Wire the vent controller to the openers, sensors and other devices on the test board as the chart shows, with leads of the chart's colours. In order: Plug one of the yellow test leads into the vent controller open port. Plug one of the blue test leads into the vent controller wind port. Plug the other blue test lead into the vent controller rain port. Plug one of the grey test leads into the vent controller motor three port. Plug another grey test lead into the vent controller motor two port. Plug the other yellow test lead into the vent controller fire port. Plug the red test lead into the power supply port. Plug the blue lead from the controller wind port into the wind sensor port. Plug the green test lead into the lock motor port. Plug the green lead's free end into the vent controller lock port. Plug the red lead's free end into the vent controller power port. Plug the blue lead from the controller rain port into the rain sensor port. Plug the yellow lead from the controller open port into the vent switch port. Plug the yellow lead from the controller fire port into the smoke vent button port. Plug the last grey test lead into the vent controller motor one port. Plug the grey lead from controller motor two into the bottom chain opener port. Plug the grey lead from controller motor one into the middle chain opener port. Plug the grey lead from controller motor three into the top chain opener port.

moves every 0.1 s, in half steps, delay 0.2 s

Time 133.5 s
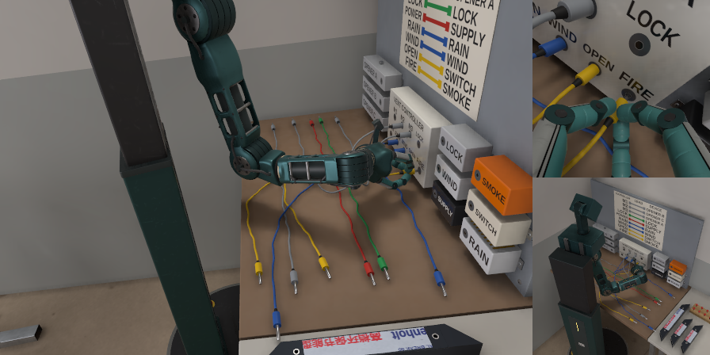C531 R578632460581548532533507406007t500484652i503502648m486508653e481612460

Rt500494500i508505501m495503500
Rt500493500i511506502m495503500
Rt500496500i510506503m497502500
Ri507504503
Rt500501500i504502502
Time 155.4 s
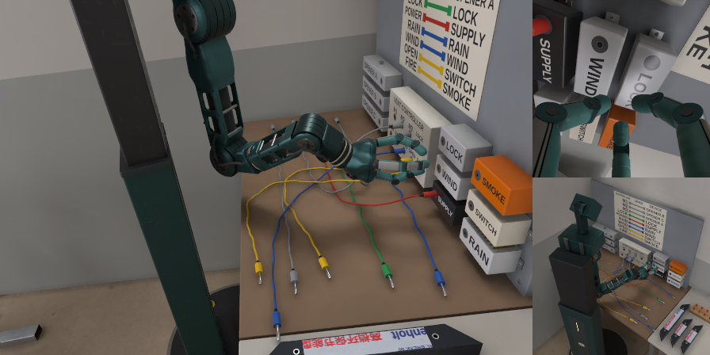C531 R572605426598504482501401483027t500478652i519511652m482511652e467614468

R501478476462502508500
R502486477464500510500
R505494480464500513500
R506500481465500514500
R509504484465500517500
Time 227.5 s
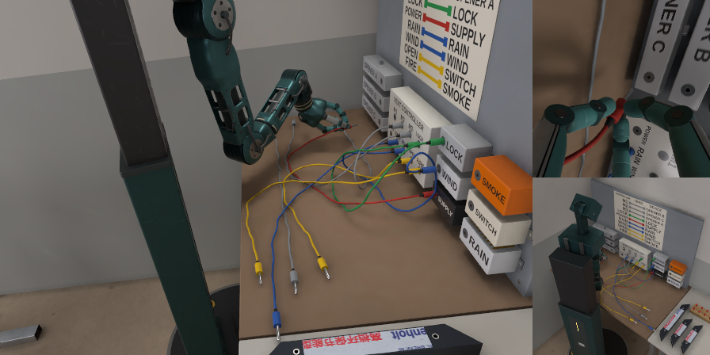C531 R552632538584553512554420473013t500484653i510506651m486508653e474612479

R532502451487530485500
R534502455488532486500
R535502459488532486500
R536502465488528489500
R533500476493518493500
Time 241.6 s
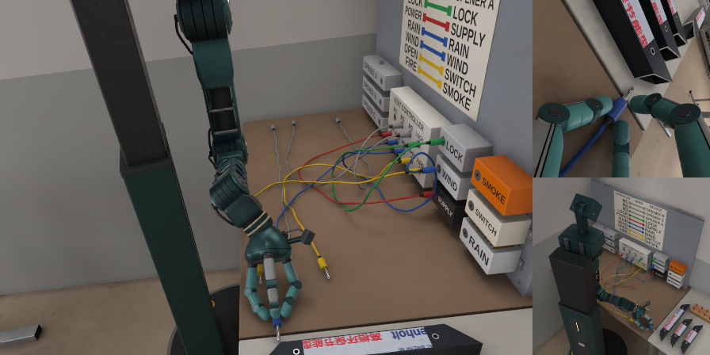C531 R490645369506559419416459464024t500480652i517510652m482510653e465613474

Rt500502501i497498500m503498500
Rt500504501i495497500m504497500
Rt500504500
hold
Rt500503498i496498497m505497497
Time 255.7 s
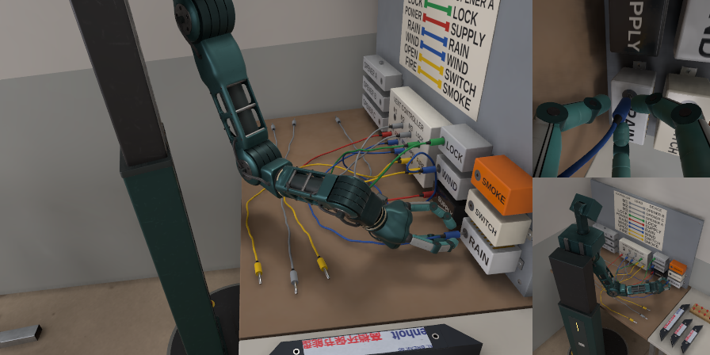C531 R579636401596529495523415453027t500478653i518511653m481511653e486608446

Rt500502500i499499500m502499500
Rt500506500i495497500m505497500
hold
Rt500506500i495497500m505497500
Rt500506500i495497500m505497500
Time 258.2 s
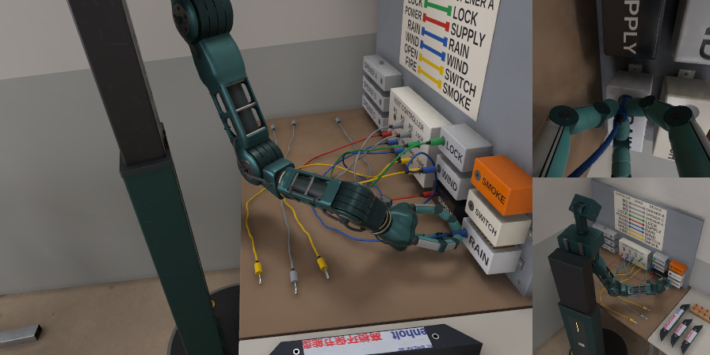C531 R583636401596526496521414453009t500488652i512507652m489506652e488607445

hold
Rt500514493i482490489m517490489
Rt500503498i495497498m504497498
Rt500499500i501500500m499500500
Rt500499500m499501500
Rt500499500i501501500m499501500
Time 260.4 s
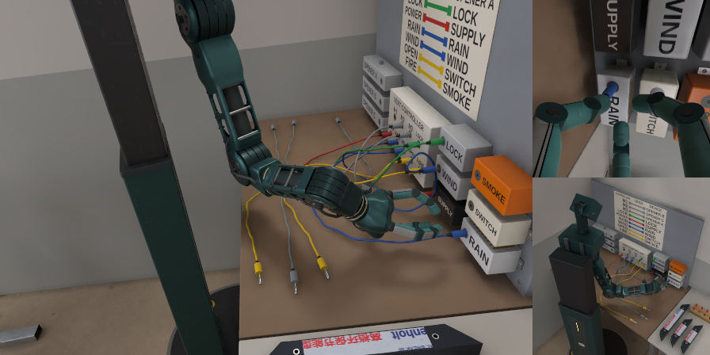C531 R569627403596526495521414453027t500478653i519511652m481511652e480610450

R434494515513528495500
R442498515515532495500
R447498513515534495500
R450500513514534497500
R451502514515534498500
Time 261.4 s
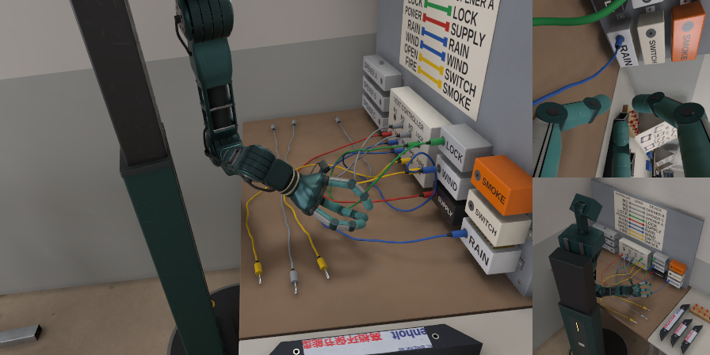C531 R537624409585528455488428432027t500478653i519511652m481511652e461612481

R461506513514534497500
R462508511515534498500
R465510511515534498500
R466510510515534495500
R466510510515534495500
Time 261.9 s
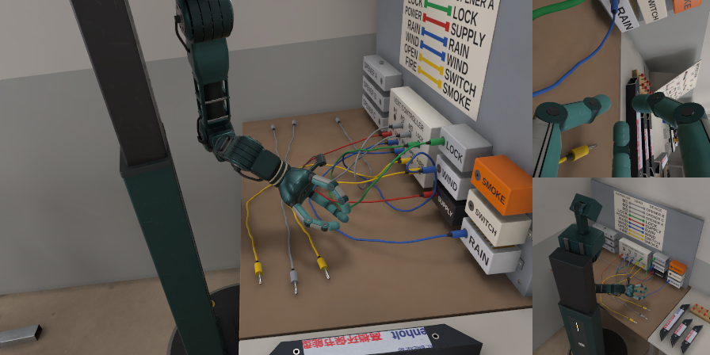C531 R526626411569533435465438430027t500478653i519511652m481511652e454608495

R468512508515534498500
R471514508515534498500
R473516508514534497500
R475518507514534497500
R478520506514530497500
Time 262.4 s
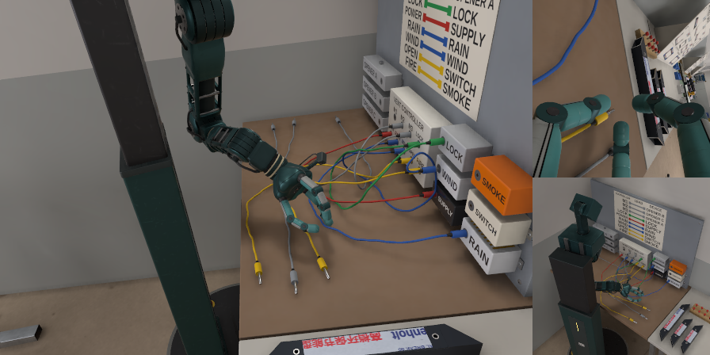C531 R517629413548542423442449436027t500478653i519511652m481511652e445604502

R482526505511524497500
R487528505507516498500
R493516502503508500500
hold
hold
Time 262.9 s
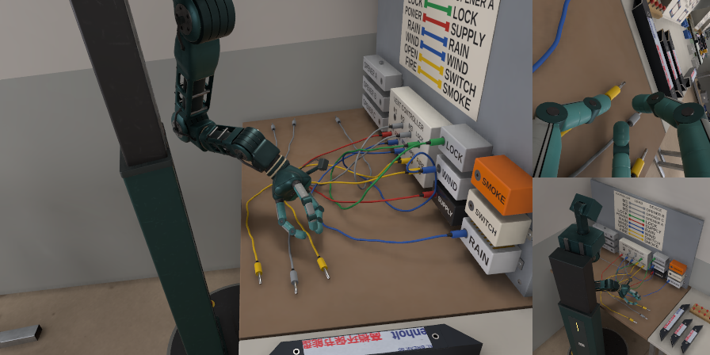C531 R511635414530549418427457447027t500478653i519511652m481511652e436602500

R512514473512502505500t500501500
R521526448520502508500t500503499i498499499m503498499
R523528440517502505500t500506498i494496498m507496497
R518530451t500499500i499500500m500500501
R510526469t500498501m498501501
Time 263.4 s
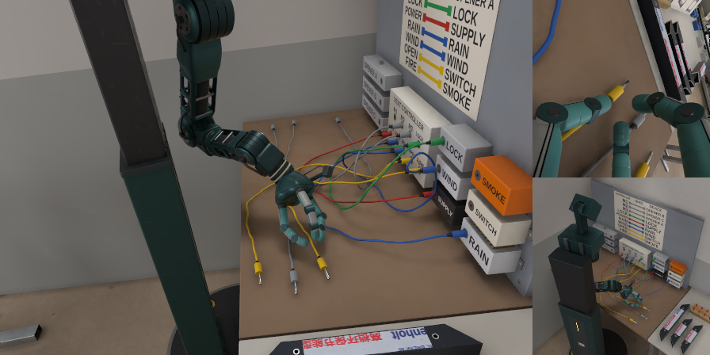C531 R513639410527556421427458446026t500479652i519511652m482510652e444606496

R504522484
R500516494i501501501
R500510497
R501506499
hold
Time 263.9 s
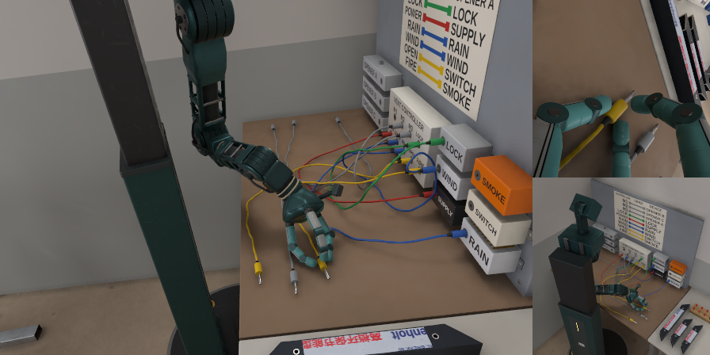C531 R515645402526559423427460444025t500479653i518510652m482510652e451609491

hold
Rt500501500i498499500m502499500
Rt500504500i496498500m504498500
Ri496497500
Rt500503501i496497500m504498501
Rt500499500m501500500
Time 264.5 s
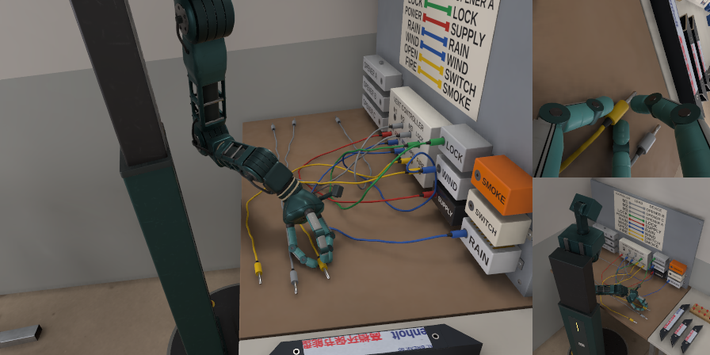C531 R516646402526559423427460444020t500482652i517510653m484509652e451609491

Rt500502499i496498498m504498498
Rt500505498i495497497m507496496
Rt500505498m506496496
Rm506497497
Rt500502499i501500500m504498498
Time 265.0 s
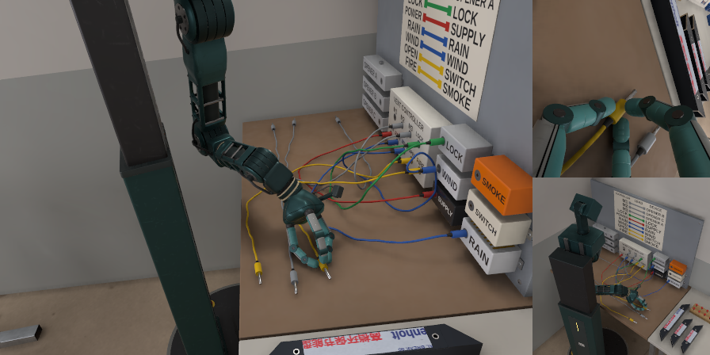C531 R516646402526559423427460444013t500484652i511506651m486508652e451609491

hold
R500498500
R501492499499500499500
R505482494496498499500
R511470488490496499500
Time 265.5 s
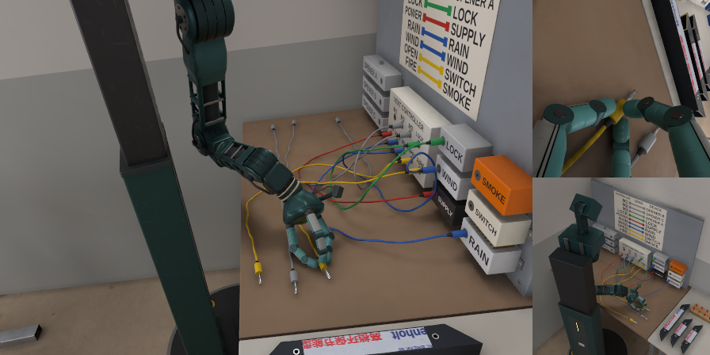C531 R516646402526559423427460444012t500484652i510506650m486508652e451609491

R518462481487492499500
R529456478483484503500
R539454473479478508500
R544454473476476511500
R543458474476474511500
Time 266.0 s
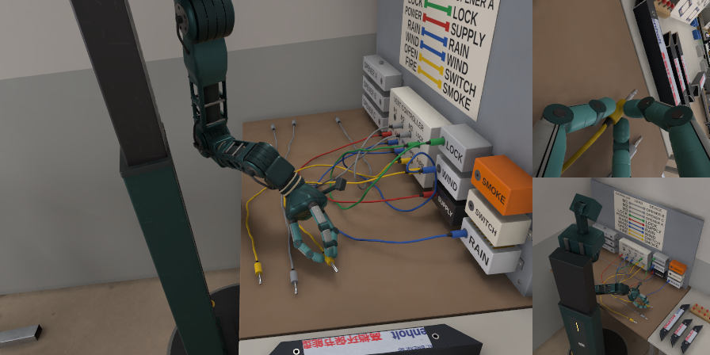C531 R519638398531552420431455444013t500484652i510506650m486508652e453610488

R545462479478474512500
R545466481479474513500
R546468486481472515500
R545470487481472515500
R545472490481472515500
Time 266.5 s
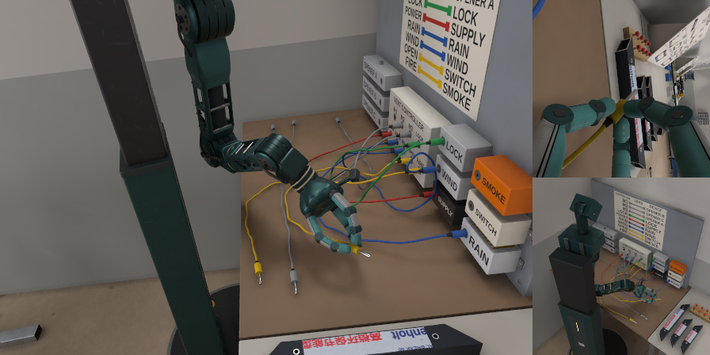C531 R531627392545539420450436441013t500484652i510506650m486508652e459613478

R545474493481472515500
R545476496481472515500
R545476498482472516500
R545478501484472518500
R545480504485472516500
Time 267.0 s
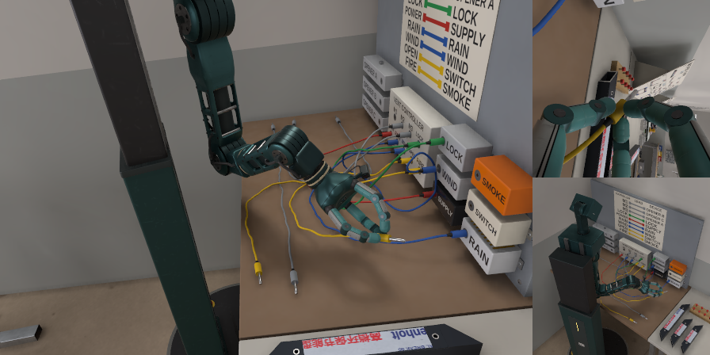C531 R544620390560533427475421444013t500484652i510506650m486508652e466614469

R546482507485472516500
R543482510485470516500
R541484511485470516500
R542486514485470516500
R542486517485470516500
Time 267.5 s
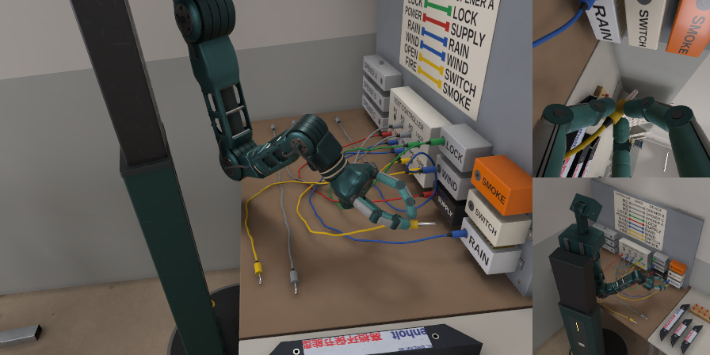C531 R556614392572533439501411454013t500484652i510506650m486508652e474613460

R539486520486470517500
R538488521489470517500
R535494524491472516500
R526514525498480514500
R519532523505488513500t500504499m503497499
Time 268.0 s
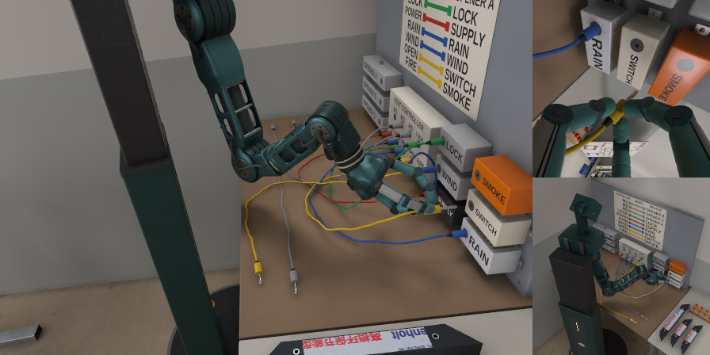C531 R567611397582538456525408469013t500484652i510506650m486508652e483610453

R518530519506492508500
R519516515504494504500
R514506508
Rt500503499m504496498
hold
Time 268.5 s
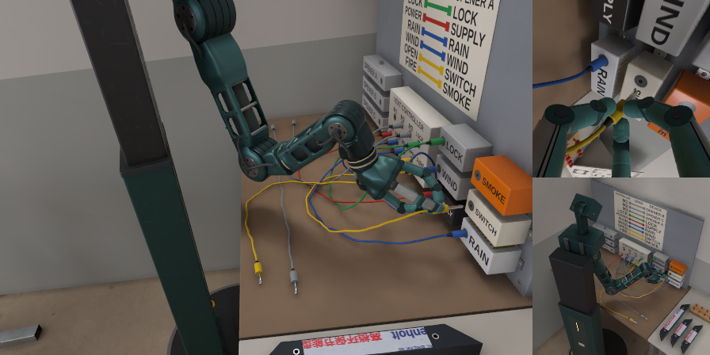C531 R573616403583545466537412471013t500485652i510506650m486508653e487609452

R500500500
hold
hold
R507500501499498504500
R514500500499496507500
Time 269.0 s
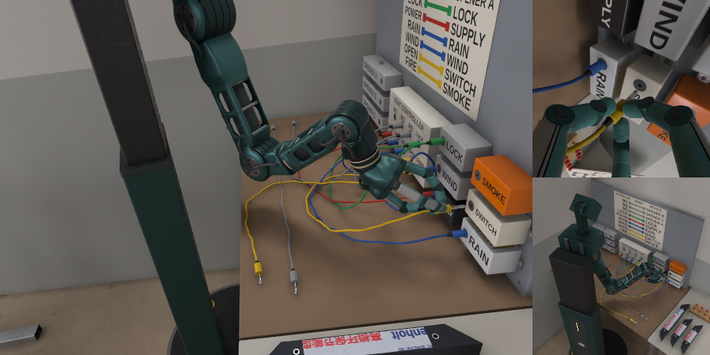C531 R573617403583546467537412471013t500484653i510506650m486508653e488609452

R518498501
R518500501
R518500501
R518498501
hold
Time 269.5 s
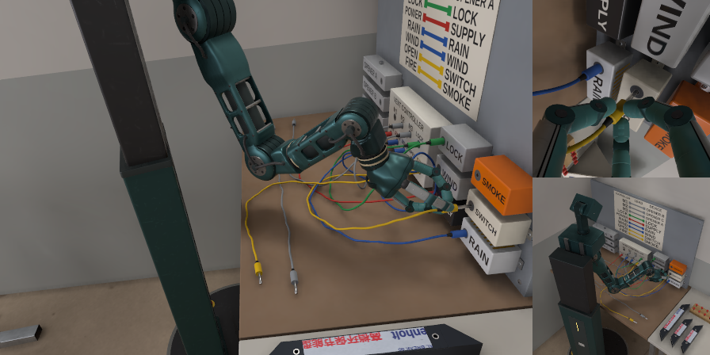C531 R577617403582548468540413472013t500484653i510506650m486508653e491608450

R504500501
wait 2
R501500499t500506497i496498498m507495496
R503502497t500507496i495497497m509494495
R506502497t500508496i495497498m509494495
R508502500m509494496
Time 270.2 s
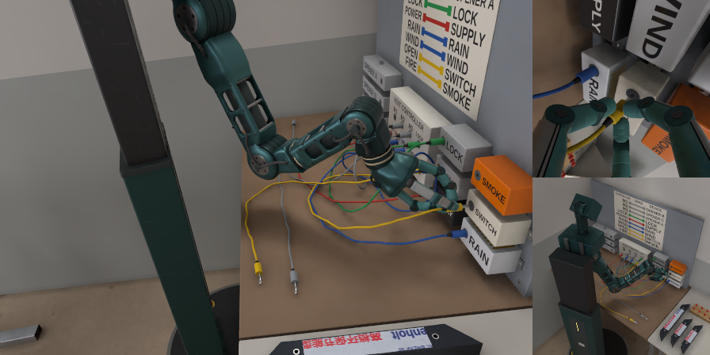C531 R579617403582548468540413472012t500485652i509505650m486508653e493607450

R513500501i498499499m510493495
R516500501t500509496i496498498m512492494
R516500501t500511495i495497497m514491492
Rt500513494i493496496m516490491
Rt500514493i492495495m517489490
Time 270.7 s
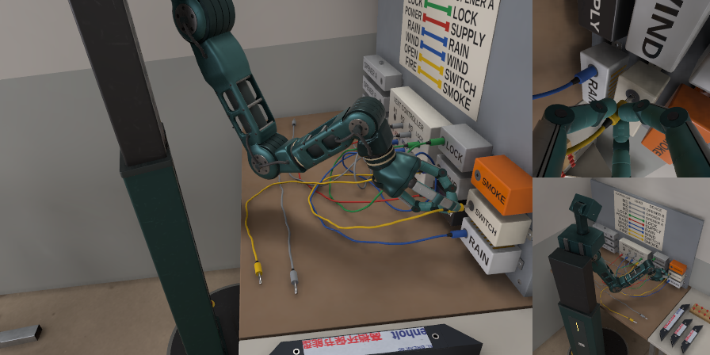C531 R580617403581548468540413472007t500485652i505503648m487508652e494607449

Rt500516492i490494494m519488488
Rt500512494i493496495m515491491
Rt500504499i498499499m505497498
Rt500499500i501500500m499500500
Rt500499500i502501500m499501500
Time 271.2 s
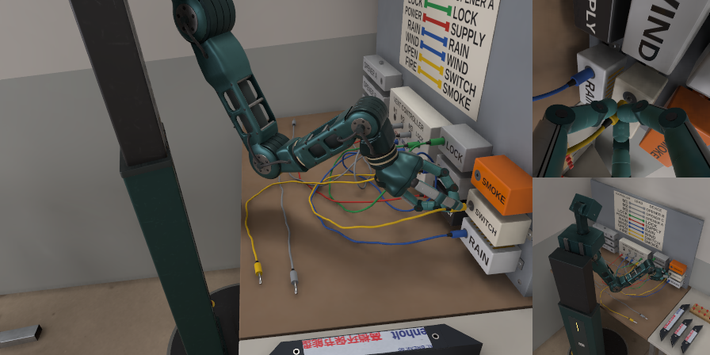C531 R581617403582548468540413472006t500485652i504502647m487508652e494606449

Rt500498499i503502500m499501499
Rt500498500m498501500
Rt500495500i507504502m496503500
Rt500494500i509505503m495503500
Ri510506504m497502500
Rt500499500
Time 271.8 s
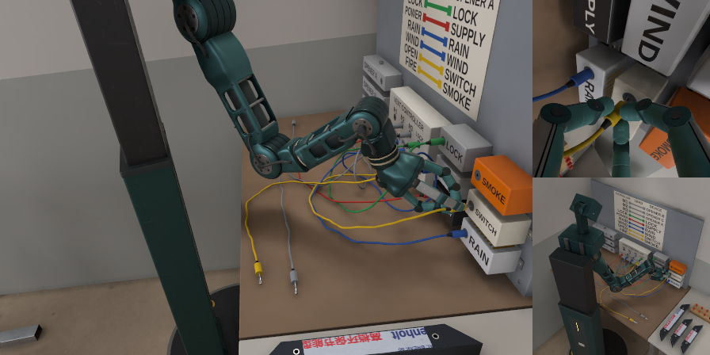C531 R582617403582548468540413472014t500481652i508504648m484509652e494606449

R499502501501498499500i505503502
R497504497501492490500
R493506493502484480500i502501501
R490508490502480474500
R490508490500480473500
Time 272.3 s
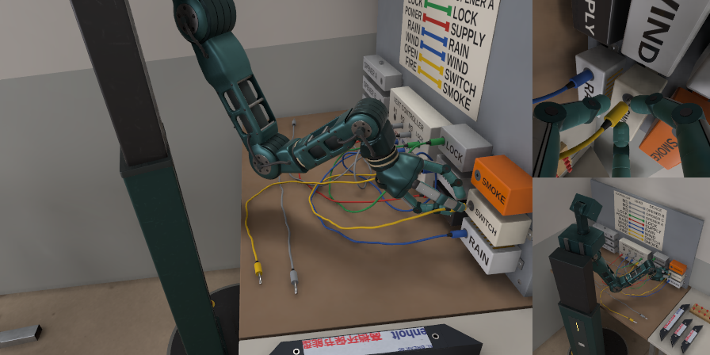C531 R582617403584546470539412473027t500478652i518510652m481511652e493607449

R491508492500480473500
R491508495500482473500
R496504496501490482500
hold
hold
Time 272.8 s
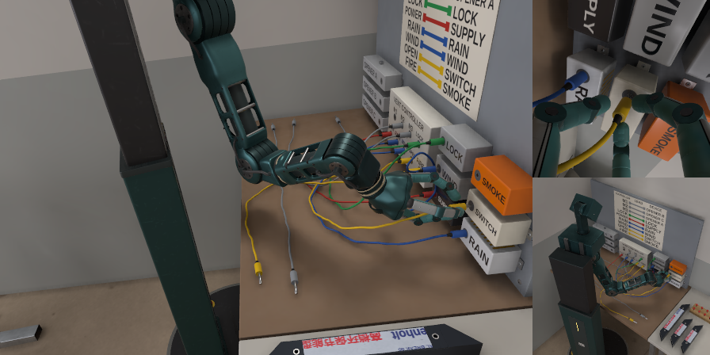C531 R580619401596525487521405477028t500478652i519511652m481511652e485609449

Rt500502500i498499500m501499500
Rt500504500i496498500m503498500
Ri496498500
Rt500504501i496497500m503498501
Rt500504501i496497500m503498501
Rt500504500i496497500m504498500
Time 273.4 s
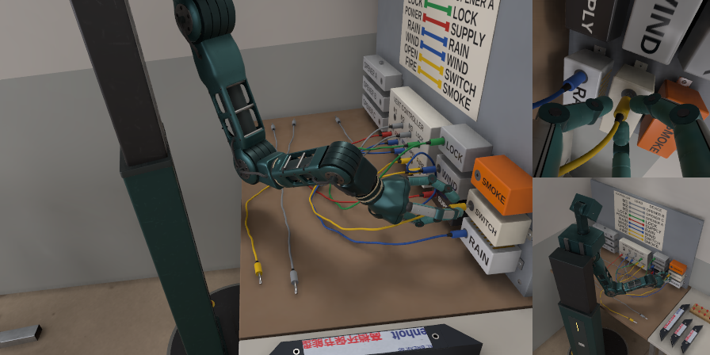C531 R580619401597522488519405477022t500481652i516509653m483510652e484609450

Rt500506500i498499500m505497500
Rt500501500i500500499m505497500
Rm505497499
R500500500t500509495i488493494m510494494
Rt500517492i480488489m517490488
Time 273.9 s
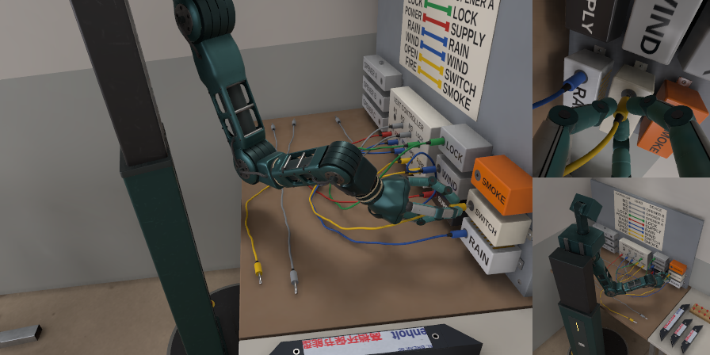C531 R580619401597522488519405477013t500485653i514508653m488507654e484609450

Rt500518491i479488488m519489487
R500500500
R508500500
R516500501
R524500501t500517491i479488487m519489487
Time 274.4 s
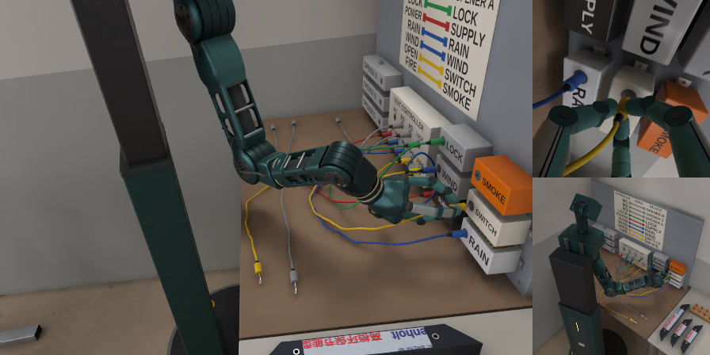C531 R580619401597522488519405477009t500487653i512507652m489506652e484609450

R530500500t500519489i476486484m522487484
R534500502t500521488i474485483m524486483
R537502502t500522487i473485481m525486481
R527500500
hold
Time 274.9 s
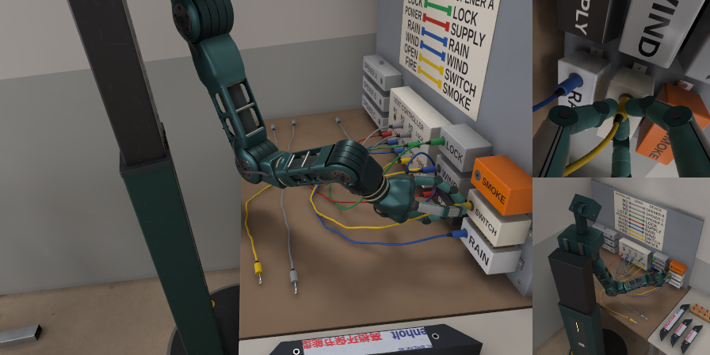C531 R583619401597522488519405477009t500487652i512507652m490506652e486609449

R511500500
R504500498
R503502500
hold
hold
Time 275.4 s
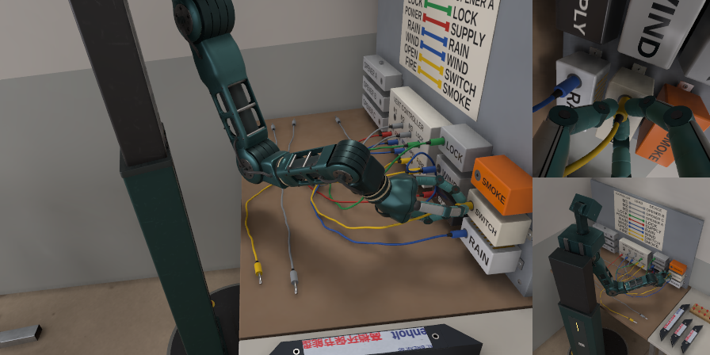C531 R583619401597522488519405477009t500487652i512507652m490506652e486609449

Rt500519489i476486484m522487484
Rt500509494i487493492m512493492
Rt500497499i500500499m498501499
Rt500493501i505503501m494504501
Rt500493501i506503501m493504501
Ri506503501m494504501
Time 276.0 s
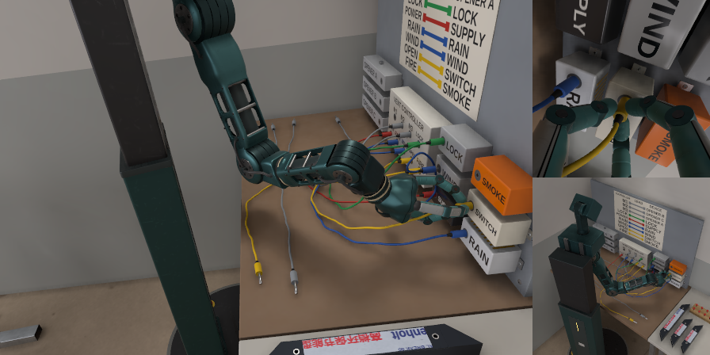C531 R583618402597522488519404477012t500485652i513507651m488507651e486609449

Rt500499500i503502500m498501500
R500498500i501500500
R497498500
R493498499i499499500
R493500499t500505500i496498500m504498500
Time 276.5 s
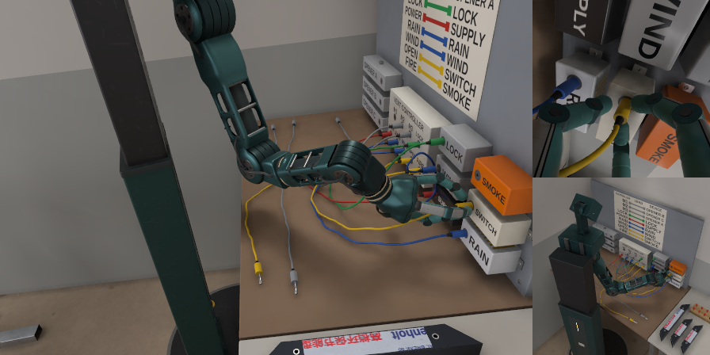C531 R584619402597522488519405477025t500480653i518510652m482510652e486609449

hold
Rt500505500i496498500m504498500
Rt500505500i496498500m504498500
Rt500505500i496498500m504498500
Rt500500499i500500499m504498500
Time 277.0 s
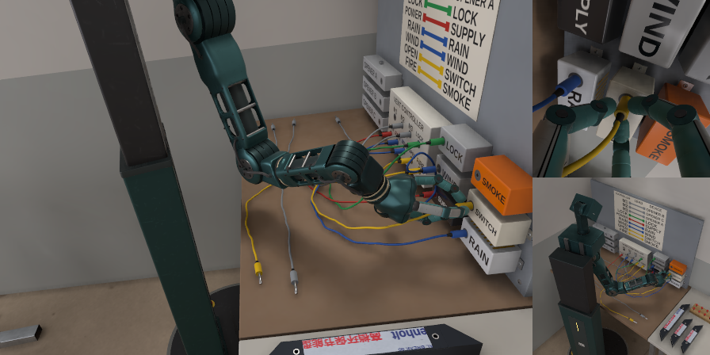C531 R583619401597522488519405477015t500485653i514508653m486508652e486609449

R500500500t500503499i497498499m502499499
Rt500513494i485491492m514492492
Rt500521489i476486484m523487484
Rt500521488i475486483m523487483
R503500500m523487484
R510500501i476486484
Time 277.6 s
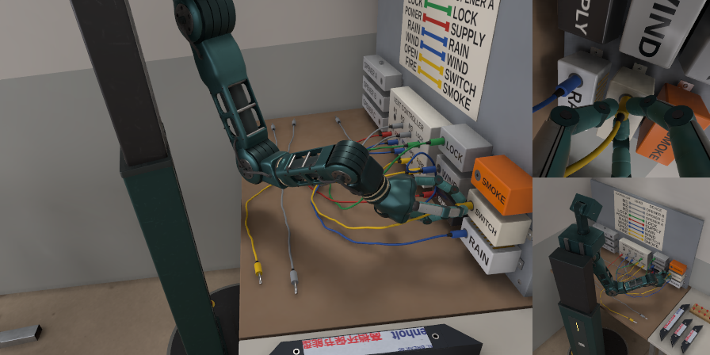C531 R583619401597522488519405477010t500488653i513507652m489506652e486609449

R518500501
R524500501t500522487i473485481m525486481
R527500500t500524485i471483478m528484478
R527500500t500526483i468482475m530483475
R520500499i469482476m530483476
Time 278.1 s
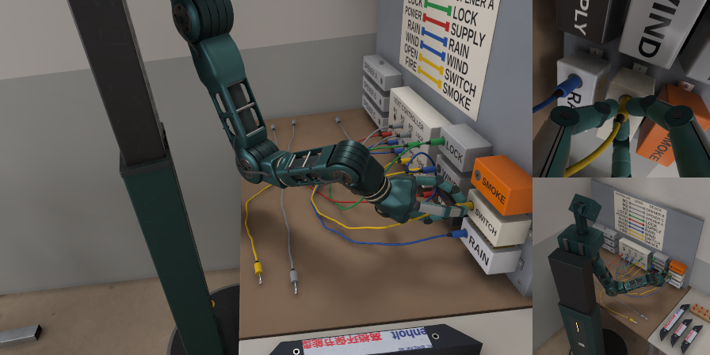C531 R583619401597522488519405477009t500488652i512507652m490506652e486609448

R508500500
R504500501
R504500501
hold
hold
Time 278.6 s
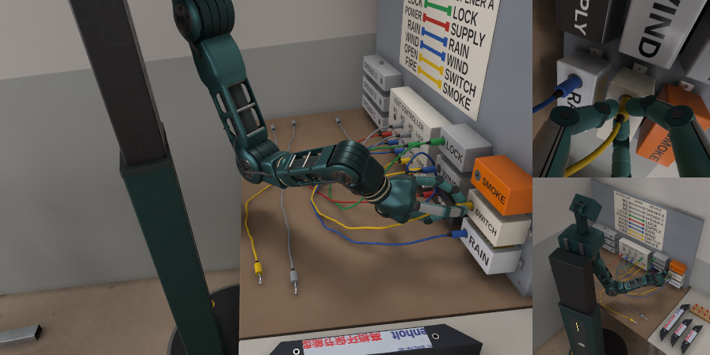C531 R583619401597522488519405477008t500489652i512507651m490506651e486609449

Rt500523486i472484479m527484479
Rt500510493i484491490m514492490
Rt500495499i501500499m498501499
Rt500490500i507504501m492505501
R504500501t500490501i507504501m491505501
R503500500i507504501m492505501
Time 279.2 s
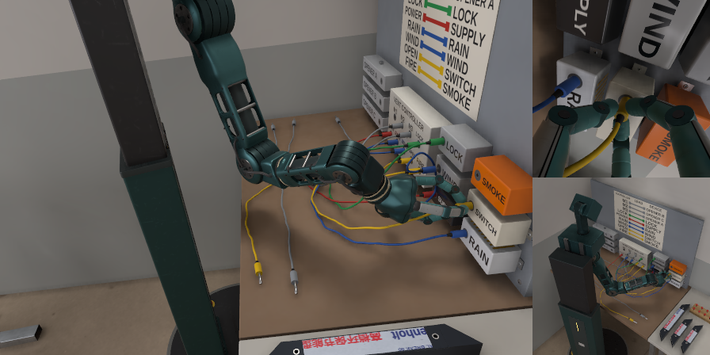C531 R583619401597522488519405477011t500487651i513507651m489507651e486609449

Rt500498501i503502501m497502501
Ri500500501
R497498500t500501500i499500500m501499500
R493496502
R486490506
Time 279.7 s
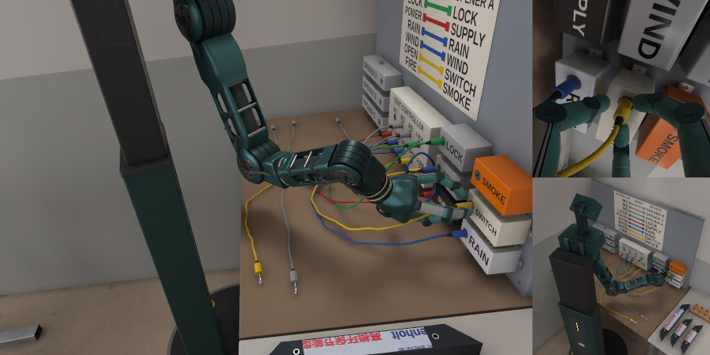C531 R584619402597522488519405477029t500477653i520512653m480512653e486609449

R475482512
R462476514
R448470509
R434470504
R418480506500498500500
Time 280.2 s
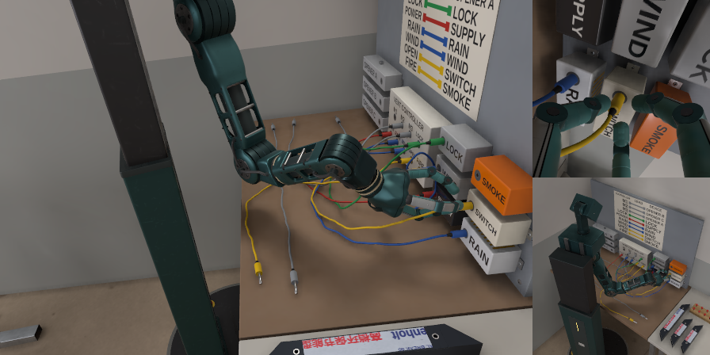C531 R579615404597522488519405477028t500478653i519511652m481511652e483610451

R407490509500500500500
R401498512503506497500
R406502513507514496500
R416506514512524492500
R425510512515530492500
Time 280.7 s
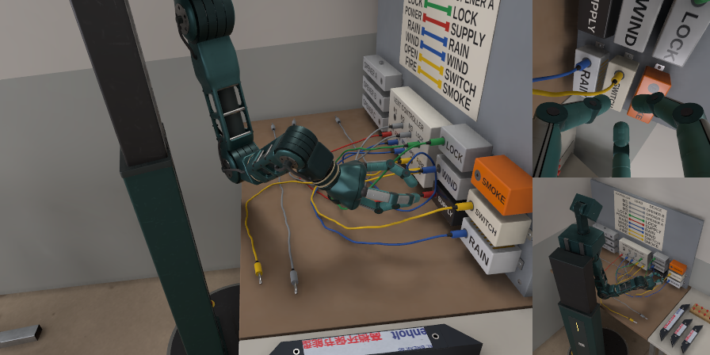C531 R557611405597522487518405476028t500478653i519511652m481511652e473613458

R431512512517532491500
R435512511517532491500
R438512511517534491500
R440512512517534491500
R441512511517532491500
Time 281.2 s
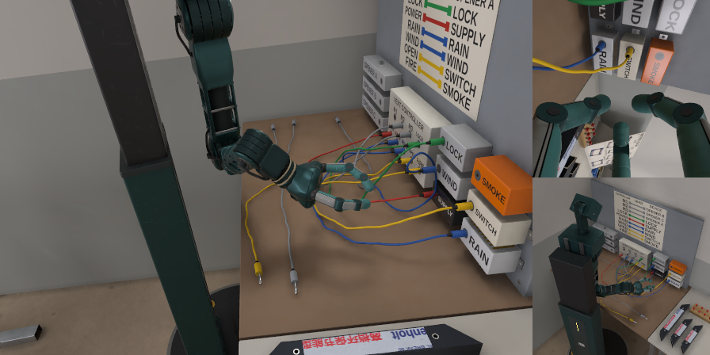C531 R537613408592519465504408461028t500478653i519511652m481511652e463613477

R444514510517532491500
R447514510517534491500
R448516509517534491500
R448514509517532491500
R449514510517532491500
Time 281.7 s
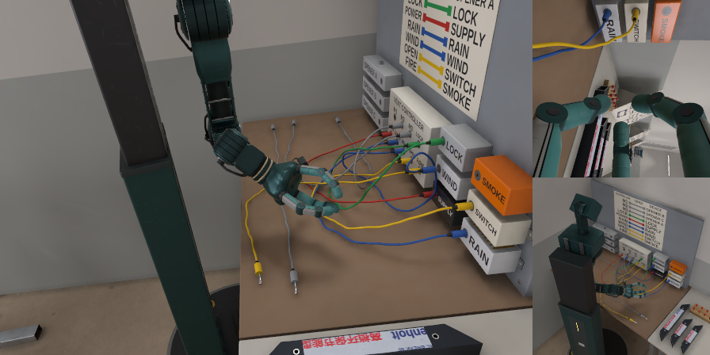C531 R521616410579519442483416449028t500478653i519511652m481511652e461609497

R451514509515534492500
R454516509515534492500
R454516509517532491500
R454516509517532491500
R455516507517534491500
